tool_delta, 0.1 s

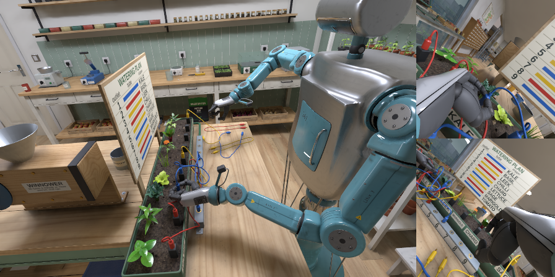R 6 479 926, -43 89 -15, -85 -45 -29, 12, tips 18 28 106, 17 66 108, 6 43 74. L -148 514 505, -67 13 73, 73 -8 68, 2, tips 17 -34 107, 18 -57 109, 6 -45 62. Base. Camera 652, -4 54 84, 100 7 0

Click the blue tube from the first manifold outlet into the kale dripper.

R500500500t500500500i500500500m499500500 L499500500500500500498t501493497i501506497m500500500
